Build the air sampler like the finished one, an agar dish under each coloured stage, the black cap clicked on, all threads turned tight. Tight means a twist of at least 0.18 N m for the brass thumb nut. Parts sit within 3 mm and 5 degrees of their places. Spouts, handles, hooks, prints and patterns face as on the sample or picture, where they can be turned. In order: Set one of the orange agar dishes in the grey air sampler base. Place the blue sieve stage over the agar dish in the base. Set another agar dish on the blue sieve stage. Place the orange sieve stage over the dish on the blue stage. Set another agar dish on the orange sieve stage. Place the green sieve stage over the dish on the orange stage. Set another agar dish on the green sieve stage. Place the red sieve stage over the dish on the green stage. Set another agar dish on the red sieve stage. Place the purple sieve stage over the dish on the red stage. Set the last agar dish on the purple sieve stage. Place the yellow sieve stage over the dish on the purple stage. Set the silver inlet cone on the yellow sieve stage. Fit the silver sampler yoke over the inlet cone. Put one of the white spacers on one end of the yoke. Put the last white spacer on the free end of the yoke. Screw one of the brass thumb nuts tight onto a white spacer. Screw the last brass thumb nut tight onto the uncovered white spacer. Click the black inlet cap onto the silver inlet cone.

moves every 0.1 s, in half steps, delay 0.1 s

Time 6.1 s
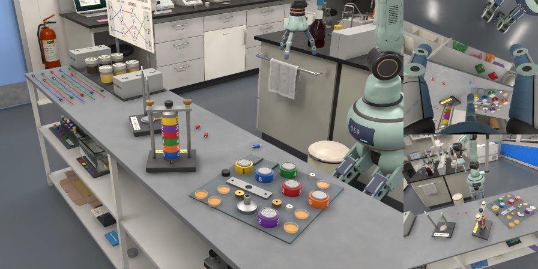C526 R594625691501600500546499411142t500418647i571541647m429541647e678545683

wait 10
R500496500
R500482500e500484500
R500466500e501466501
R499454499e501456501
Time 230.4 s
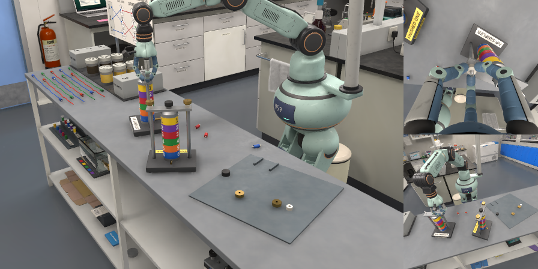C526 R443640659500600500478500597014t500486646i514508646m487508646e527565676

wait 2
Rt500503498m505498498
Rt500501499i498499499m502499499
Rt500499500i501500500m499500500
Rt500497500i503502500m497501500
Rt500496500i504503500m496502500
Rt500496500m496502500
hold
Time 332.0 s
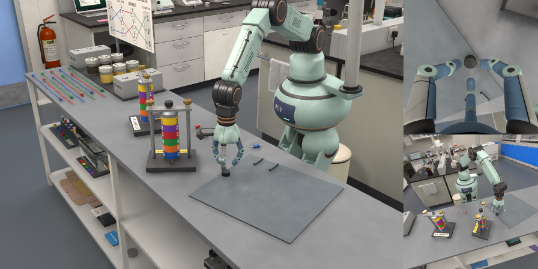C526 R517687572500600501528499596040t500472647i524514647m476514646e556571627

R499528499497500500500
R499536499
R500530500t500501500i499499500m501499500
R501520499t500505500i495497500m504498500
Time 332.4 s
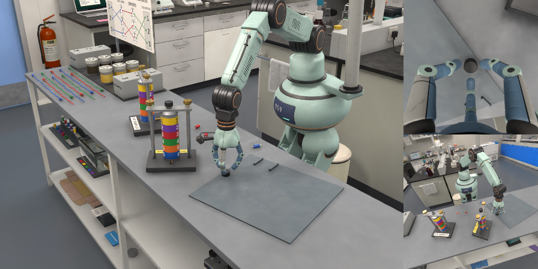C526 R517693571500600500528500596040t500472647i524514647m476514646e554575626

R500512500
R500506500t500505500i495497500m504498500
Rt500505500i495497500m504497500
Rt500505500i495497500m504497500
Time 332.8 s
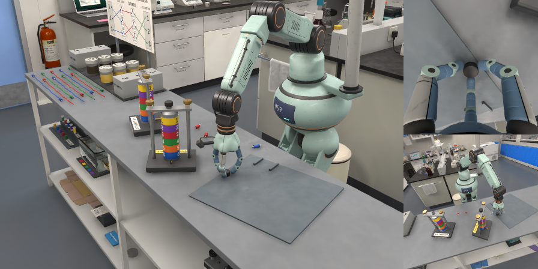C526 R517695571500600500528500596030t500478647i519511647m480512646e554576626

Rt500505500i495497500m504497500
Rt500503498i495497497m504498498
Rt500508496i489494494m511494495
Rt500513494i483490490m516491491
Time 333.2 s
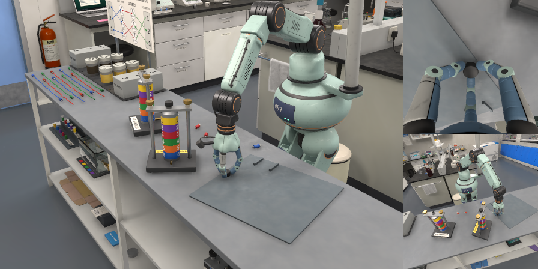C526 R517695571500600499528500596025t500480647i517510647m481511647e554576626

Rt500513494m516491491
hold
R499490504
R497474509500498500500i484491491
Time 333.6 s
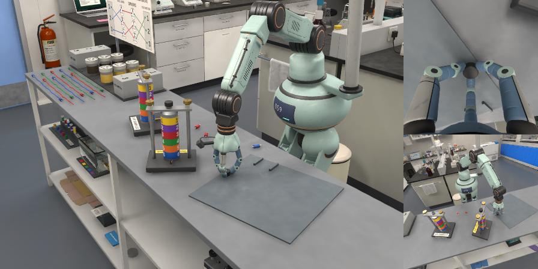C526 R517695571500600500528500596023t500481646i517509646m483510646e554576626

R495452517500494500500
R491430527503490500500
R489414539503486500500
R485406546500484500500
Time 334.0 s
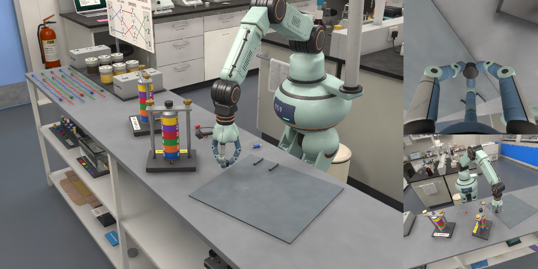C526 R515683576500600500522500598023t500481646i517509646m483510646e556564632

R482406552500486500500
R479406555501488499500
R475414562501490499500
R469424569501492499500
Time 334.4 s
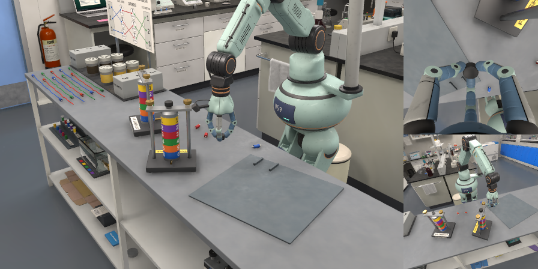C526 R511662588500600499512501599023t500481646i517509646m483510646e558550644

R462432576
R458440581501500501500
R452446584501502501500
R447450584501504499500
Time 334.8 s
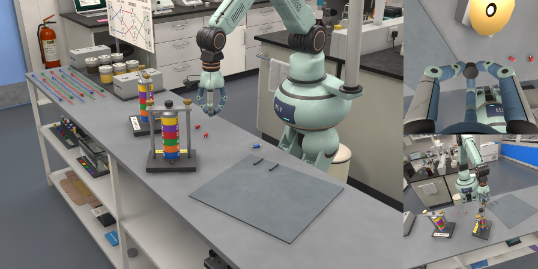C526 R503648605500600499510501600023t500481646i517509646m483510646e559541657

R441454582501506499500
R435458579501508501500
R432464579501510501500
R429464579501510501500
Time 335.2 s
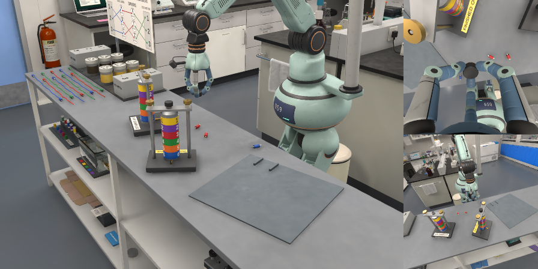C526 R490638623500600499515501599023t500481646i517509646m483510646e556539665

R431466578503508500500
R431466578501508499500
R429466576500508500500
R428466578501508501500
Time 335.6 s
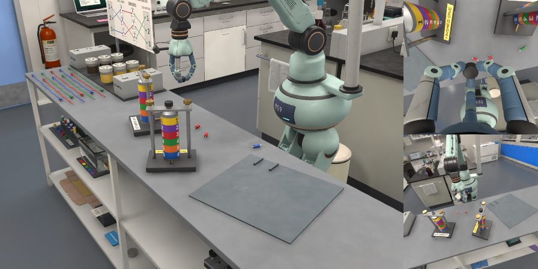C526 R475631640501600499521500598023t500481646i517509646m483510646e550541672

R427474579501506501500
R427486576501504501500
R424496577501504501500
R421502577
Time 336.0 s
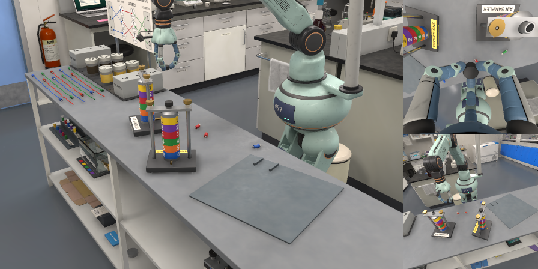C526 R458625657500600500525500597023t500481646i517509646m483510646e540549678

R423508571500502500500
R430512564500502500500
R444512552501502501500
R462512535
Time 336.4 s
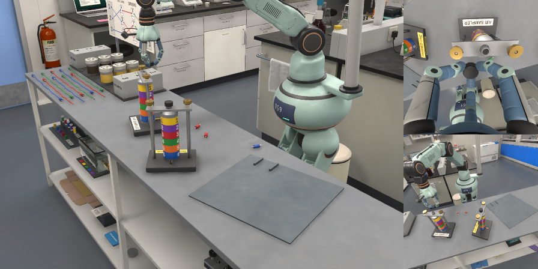C526 R442627672501600500527500596023t500481646i517509646m483510646e527563683

R480508519
R492502506
hold
R500500500
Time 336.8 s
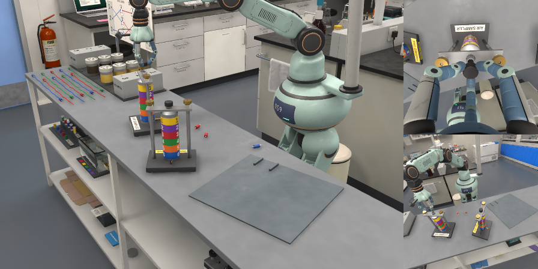C526 R438628676500600500527500596023t500481646i517509646m483510646e525567684

hold
R500512500
R500532500
R499536499
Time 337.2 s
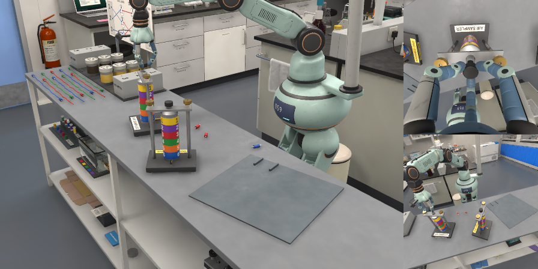C526 R438632676500600500527500596023t500481646i517509646m483510646e525567684

R501528499
R501518499
R500512500
R500512500
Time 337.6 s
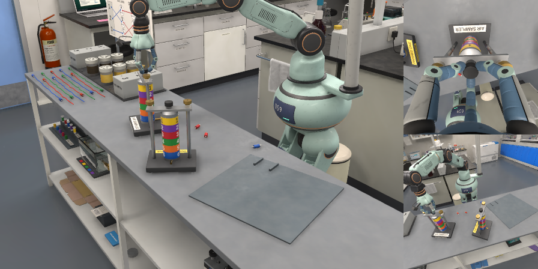C526 R438636676500600500527500596023t500481646i517509646m483510646e525568684

R500510500
hold
hold
R500500500
R500504500t500519490i476487484m522486486
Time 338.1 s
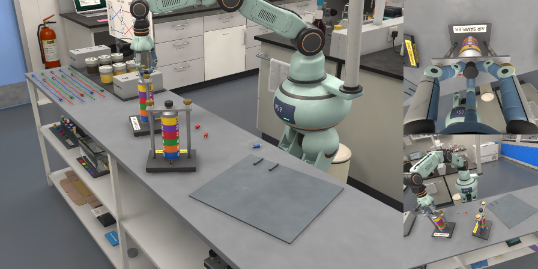C526 R438638676500600500527500596023t500481646i517509646m483510646e524568684

R500508500t500525485i469483477m530482479
R500512500t500525485i469482476m530482478
R500516500i469482477
R500520500
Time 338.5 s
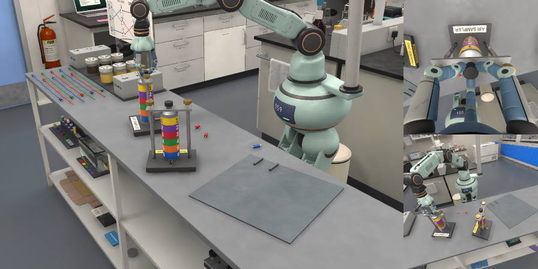C526 R438638676499600500527500596022t500482645i516509645m483510645e524568684

R500522500
R500522500
hold
hold
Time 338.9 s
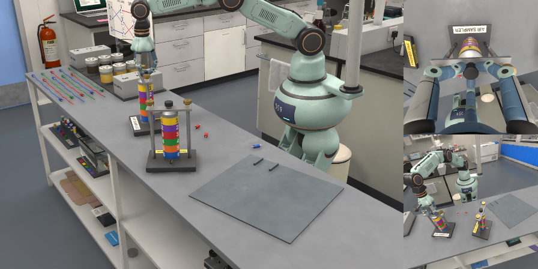C526 R438639676499600500527500596021t500482645i516509645m483510645e525568684

R500514500
R500506500t500522488i471483480m528484481
R500500500t500521489i472484481m527484483
R500496500i473484481m526485483
R500494500t500520489i474485482
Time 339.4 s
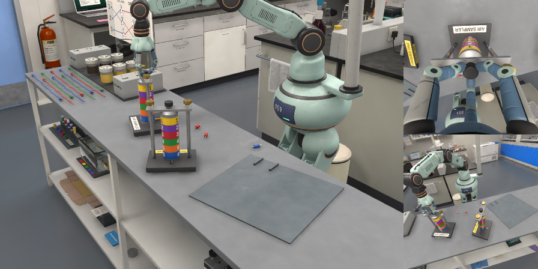C526 R438638676500600500527500596022t500482645i516509646m483510645e525568684

Rm525485483
Rt500520490i474485483m525485484
hold
Rt500515493i480489488m519489489
R500498500t500505498i493496497m507496497
Rt500499500i501500500m499501500
R500500500t500497500i503501500m498502500
R500500500t500500499i500500499m501500499
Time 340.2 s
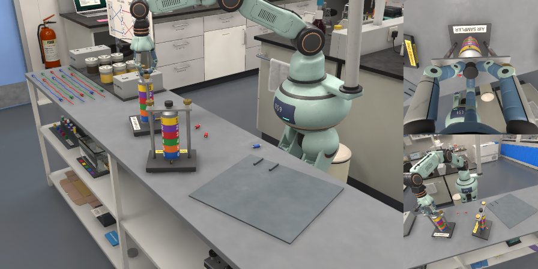C526 R438638676500600500527500596026t500479646i518510646m481511646e524568684

R500496500t500499499i501501499m499500499
R500490500t500495500i505503500m496502500
R501478501t500493500i507504500m494503500
R503468500t500492501i507504501m493504501
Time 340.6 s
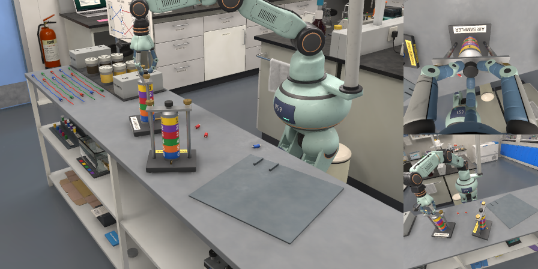C526 R438636676500600500527500596033t500476646i521512646m479512646e525567684

R507460501t500494501i506504501
R517456502
R541452505t500498500
R563448506
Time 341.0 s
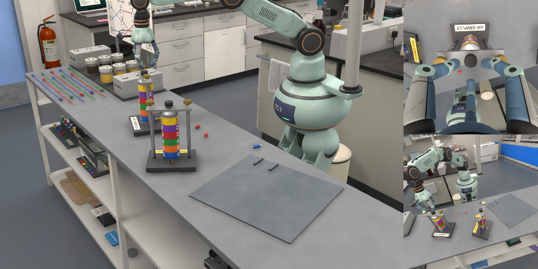C526 R441627676500600500527500596047t500469647i527516647m473516646e529560685

R577460508
R577476508
R560488509
R538492506
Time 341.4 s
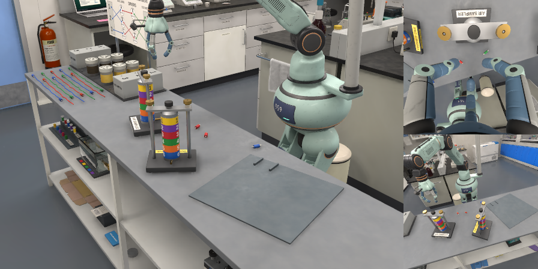C526 R457620678499600500527500596048t500468646i528516647m473516646e544543686

R520498502
hold
R500500500
hold
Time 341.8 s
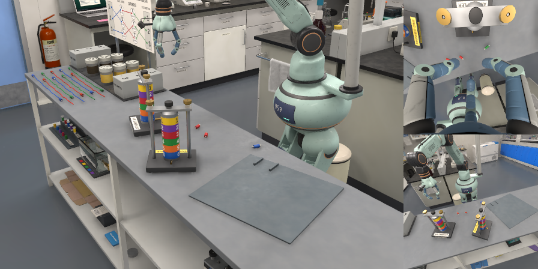C526 R461619678500600500527500596048t500468646i528516647m473516646e546541686

hold
hold
hold
hold
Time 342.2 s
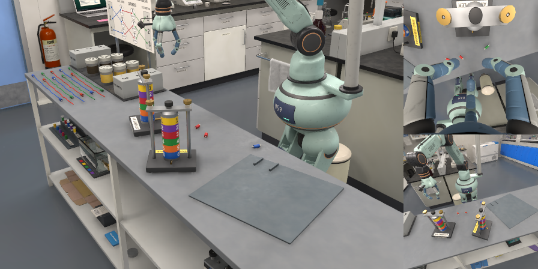C526 R461619678500600500527500596048t500468646i528516647m473516646e546541686

hold
hold
hold
hold
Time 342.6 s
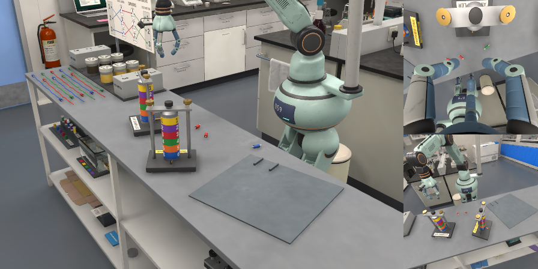C526 R461619678500600500527500596048t500468646i528516647m473516646e546541686

done
